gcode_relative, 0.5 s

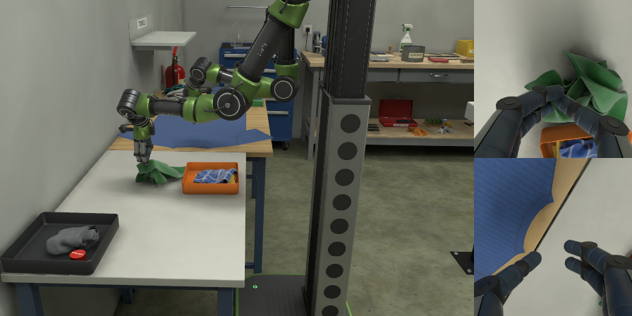R 423 -364 152, 0 0 -100, -57 82 0, 27, tips 0 -23 145, 12 22 146, -12 21 147. L 562 9 106, 0 0 -100, -25 -97 0, 0, tips 0 10 142, 12 4 143, -12 -3 147. Base. Camera 240 1437 686, 0 -93 -37, -100 0 1

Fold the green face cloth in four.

T1 G91 G1 X0.0 Y0.0 Z0.0 A0.0 B0.0 C0.0 S27.0
T2 G91 G1 X3.6 Y-1.8 Z48.8 A-3.6 B-6.9 C2.2 S0.2
